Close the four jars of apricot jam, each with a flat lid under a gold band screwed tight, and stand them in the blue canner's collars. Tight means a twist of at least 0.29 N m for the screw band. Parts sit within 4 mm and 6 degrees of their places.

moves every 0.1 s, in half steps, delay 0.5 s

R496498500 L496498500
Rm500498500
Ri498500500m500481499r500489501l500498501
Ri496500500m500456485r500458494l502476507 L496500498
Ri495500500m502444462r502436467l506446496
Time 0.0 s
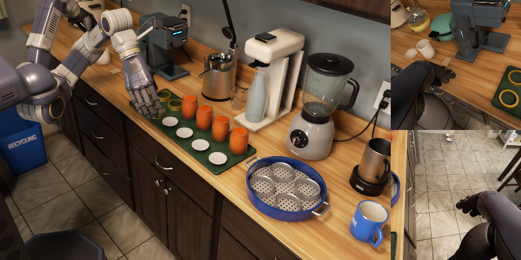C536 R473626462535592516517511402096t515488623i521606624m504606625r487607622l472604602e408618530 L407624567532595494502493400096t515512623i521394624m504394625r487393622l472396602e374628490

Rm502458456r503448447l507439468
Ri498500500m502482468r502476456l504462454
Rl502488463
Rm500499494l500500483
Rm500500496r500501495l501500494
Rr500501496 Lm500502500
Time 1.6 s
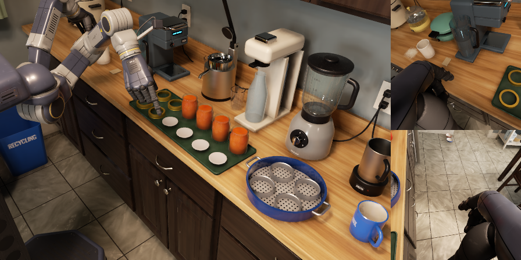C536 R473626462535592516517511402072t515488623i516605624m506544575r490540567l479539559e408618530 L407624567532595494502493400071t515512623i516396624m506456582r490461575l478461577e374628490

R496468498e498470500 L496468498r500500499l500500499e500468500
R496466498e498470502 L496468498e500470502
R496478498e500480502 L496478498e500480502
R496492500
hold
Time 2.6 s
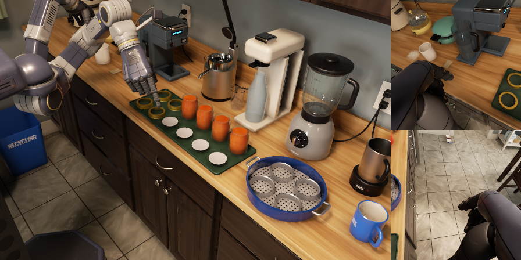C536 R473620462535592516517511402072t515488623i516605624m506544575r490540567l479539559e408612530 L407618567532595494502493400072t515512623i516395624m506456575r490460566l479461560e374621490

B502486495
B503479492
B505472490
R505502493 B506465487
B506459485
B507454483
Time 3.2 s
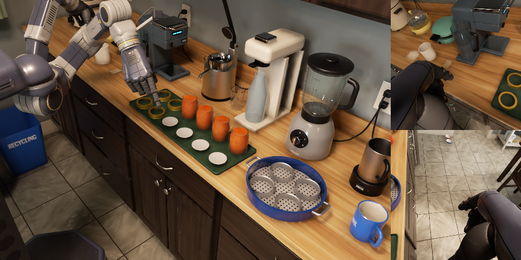C536 R474619461535592516517511402072t515488623i516605624m506544575r490540567l479539559e411612528 L408617566532594493501493400072t515512623i516395624m506456575r490460566l479461560e376621488

B507449481
B508445480
B508443479
B508441478
B509439477
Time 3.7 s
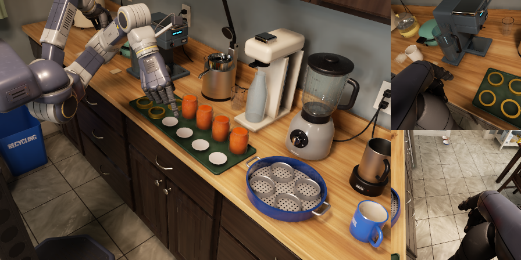C536 R491620446536592514512511401072t515488623i516605624m506544575r490540567l479539559e432612515 L430617554532594492496493400072t515512623i516395624m506456575r490460566l479461560e396621477

B509438477
B509439477
B508441478
B508444479
B508447480
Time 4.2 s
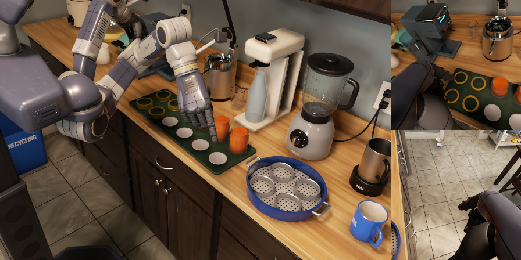C536 R517620419537592512504511401072t515488623i516605624m506544575r490540567l479539559e465612492 L465617531531595489488493401072t515512623i516395624m506456575r490460566l479461560e425621457

B508451482
B507456484
B506461486
B505468488
B503475490
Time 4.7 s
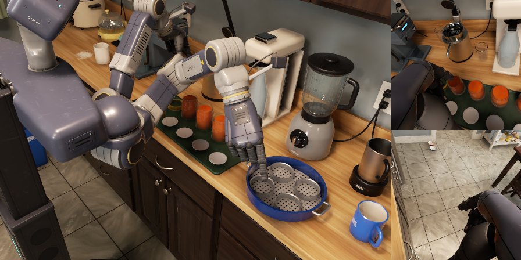C536 R541620388538592508495511401072t515488623i516605624m506544575r490540567l479539559e495612466 L499617504530595487480493402072t515512623i516395624m506456575r490460566l479461560e452621435

B502481493
B502488496
hold
hold
hold
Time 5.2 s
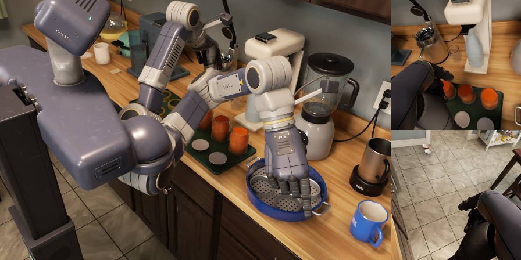C536 R556620366538592506490511401072t515488623i516605624m506544575r490540567l479539559e512612449 L521617485529595485474493404072t515512623i516395624m506456575r490460566l479461560e468621420

hold
hold
hold
hold
hold
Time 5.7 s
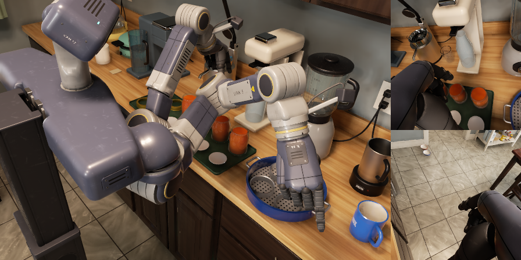C536 R558620363538592506489511401072t515488623i516605624m506544575r490540567l479539559e515612446 L524617482529594485473493404072t515512623i516395624m506456575r490460566l479461560e471621417

hold
hold
L496496502500498498500
L497492506500496496500
L493486513501492492500e509508511
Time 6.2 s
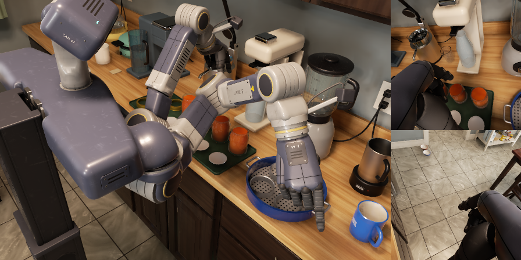C536 R559620362538592506489511401072t515488623i516605624m506544575r490540567l479539559e515612446 L524617481529595485473493404072t515512623i516395624m506456575r490460566l479461560e471621417

L490480521501488488500e514514517
L489474527503484486500e516512521
L487468531502482482500e517512527
L485462536502478478500e521514532
L481456538504476474500e521518536
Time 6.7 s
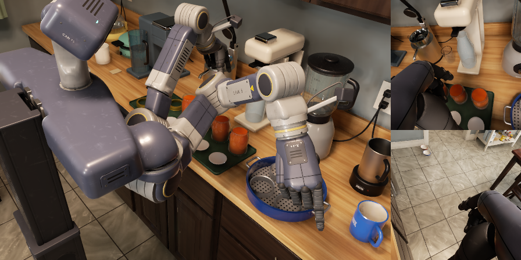C536 R559620362538592506489511401072t515488623i516605624m506544575r490540567l479539559e515612446 L524616483531594486475493403072t515512623i516395624m506456575r490460566l479461560e471622418

L477450538505474469500e522522540
L475444536507474465500e522526546
L473444533509474463500e523528554
L471440529510476461500e524530564
L468440523510478461500e520528566
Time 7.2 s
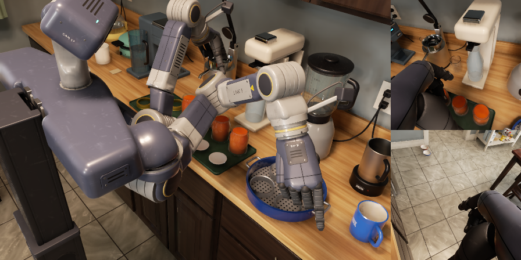C536 R559620362538592506489511401072t515488623i516605624m506544575r490540567l479539559e515612446 L522608491549587495492498400072t515512623i516395624m506456575r490460566l479461560e476626426

L467440515512480459500e517528571
L468442505514482458500e513530573
L473448494516486460500e509534579
L477456486518492460500e504536584
L482468478519496464500e498538585
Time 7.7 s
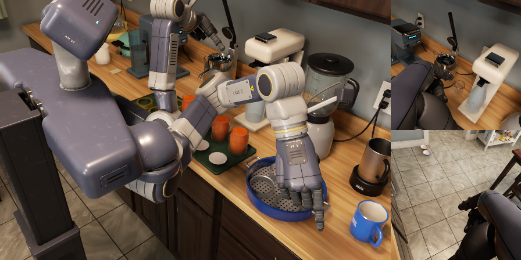C536 R558620362538592506489511401072t515488623i516605624m506544575r490540567l479539559e515612446 L516591501574565516518505402072t515512623i516395624m506456575r490460566l479461560e482633441

L487480469519502468500e490534587
L495494464519506472500e483534592
L501512468520508478500e473536597
L506530477519512488500e463536602
L507548491516512498500e453534603
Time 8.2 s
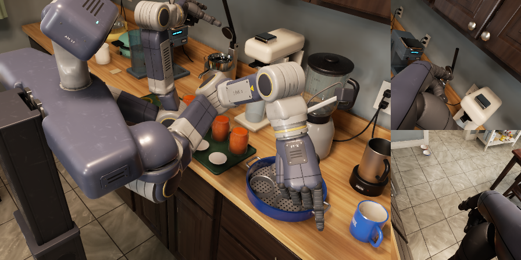C536 R558620362538592506489511401072t515488623i516605624m506544575r490540567l479539559e515612446 L510576501589529535533510406072t515512623i516395624m506456575r490460566l479461560e484642463

L507560509515510509500e443530600
L504566526511508515500e435528597
L499570536508504521500e432526585
L494574541506502524500e425524575
L488578543502502526500e420522570
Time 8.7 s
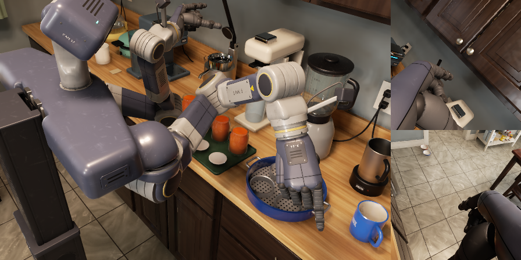C536 R559620362538592506489511401072t515488623i516605624m506544575r490540567l479539559e515612446 L512578493595505532530521407072t515512623i516395624m506456575r490460566l479461560e476651490

L482582544498502526500e415522560
L476584542496502526500e412522550
L471584537492502527500e414520542
L467584533490500527500e419516532
L462584528488500525500e418516524
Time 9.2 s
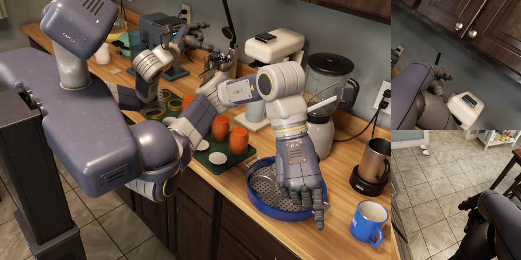C536 R558620363538592506489511401072t515488623i516605624m506544575r490540567l479539559e515612446 L512598501594518528521534408072t515512623i516395624m506456575r490460566l479461560e456658513

L460580524486500523500e421516517
L458576518484500524500e425514511
L457572512484500522500e430512505
L456566506484498518500e436512500
L458560502481498516500e442510497
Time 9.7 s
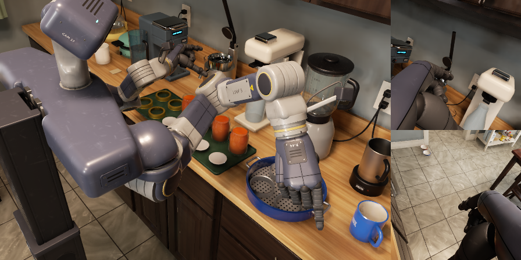C536 R558620363538592506489511401072t515488623i516605624m506544575r490540567l479539559e515612446 L505623512587542525512532406072t515512623i516395624m506456575r490460566l479461560e432663523

L462552500483500516500e447510493
L464546497485500513500e453508492
L467540493485498511500e463508493
L471534493487498509500e467506491
L475528492489500507500e469504491
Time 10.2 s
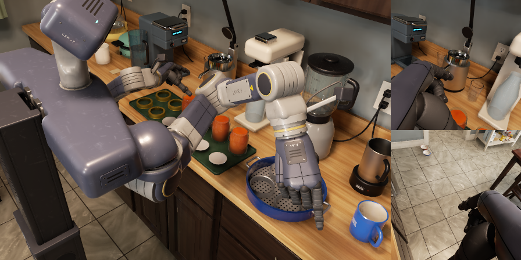C536 R558620363538592506489511401072t515488623i516605624m506544575r490540567l479539559e515612446 L493644516577561518508519402072t515512623i516395624m506456575r490460566l479461560e412667524

L479522494491500507500e477504494
L483516494492498505500e485504495
L489512495e490502497
L494506497498500502500e494500499
hold
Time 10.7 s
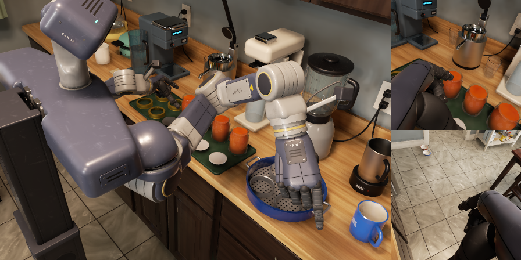C536 R558620363538592506489511401072t515488623i516605624m506544575r490540567l479539559e515612446 L484657515570571509507506400072t515512623i516395624m506456575r490460566l479461560e401670521

hold
hold
hold
hold
hold
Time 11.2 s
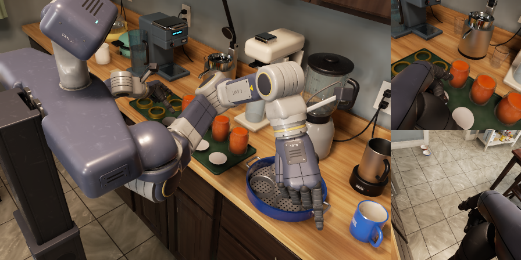C536 R558620363538592506489511401072t515488623i516605624m506544575r490540567l479539559e515612446 L481660514568573506508501400072t515512623i516395624m506456575r490460566l479461560e398670520

L498498496
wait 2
L500498498
R500500498
R505502506500498500500
R512506517498494498500
R517510533498488498500e473514517
R522514546498484496500e460514522
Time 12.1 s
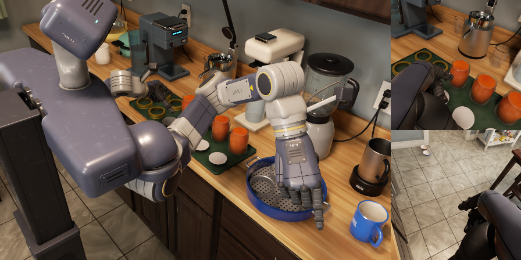C536 R558620363538592506489511401072t515488623i516605624m506544575r490540567l479539559e515612446 L481660513568573506507501400072t515512623i516395624m506456575r490460566l479461560e399670521

R528518560495480494500e448524527
R529522574495476494500e440530528
R529526590495474494500e430534527
R526532604497470492500e418536526
R519536615497466490500e409538519
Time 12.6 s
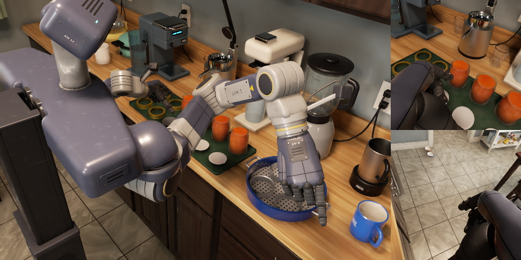C536 R562621368539592507496510401072t515488623i516605624m506544575r490540567l479539559e509615450 L481660513568573506507501400072t515512623i516395624m506456575r490460566l479461560e399670521

R510538624497466490500e401544513
R496540631499464490500e400546503
R485542636501462490500e395546494
R471546637503460490500e390546484
R456546635503460490500e391546472
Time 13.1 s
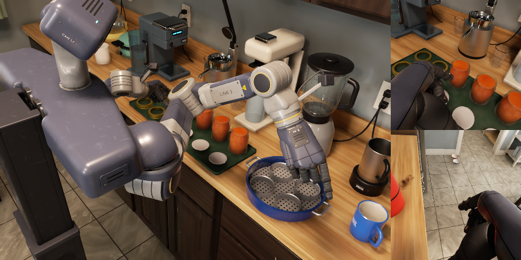C536 R570629394542590513521505402072t515488623i516605624m506544575r490540567l479539559e488624456 L481660514568573506507501400072t515512623i516395624m506456575r490460566l479461560e399670521

R446546628505462489500e396546464
R435546621507464489500e401544453 L500498496
R428544609507464491500e415542448
R423540598509466493500e424540443
R420540584510468495500e432538440
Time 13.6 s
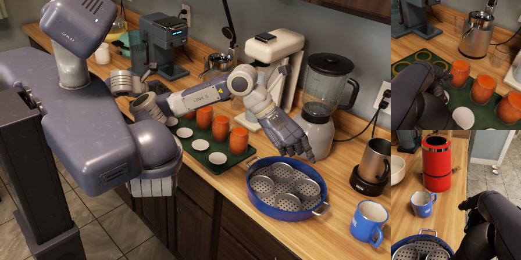C536 R566641432543586528555500416072t515488623i516605624m506544575r490540567l479539559e459638453 L481660514568573506507501400072t515512623i516395624m506456575r490460566l479461560e399670520

R422536572508470495500e442532441
R427530559508474495500e452530442
R432526549508476497500e463528447
R439524538508480497500e469524451
R450518529506484497500e476518460
